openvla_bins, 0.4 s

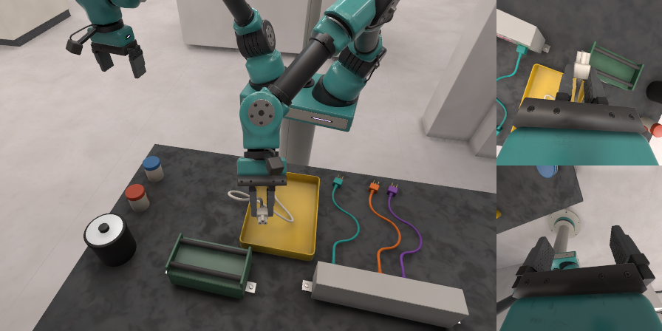R -327 -255 790, 2 70 72, -93 -25 27, 94. L 28 88 612, 1 100 7, -100 1 0, 21. Camera 683, -2 -70 -72

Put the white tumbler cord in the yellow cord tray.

128 128 128 128 128 128 255 159 150 167 151 123 122 1
